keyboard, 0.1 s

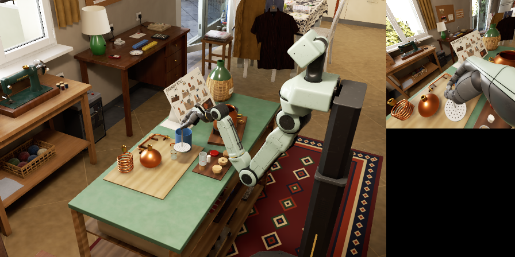R -43 1057 1747, -71 70 -1, -1 1 100, 2, tips 20 41 148, 21 71 150, 8 54 76, -14 51 67. Base. Camera 1314, 1 52 85, 100 -1 0

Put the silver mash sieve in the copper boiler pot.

> d12 r12 w17 e1 x2
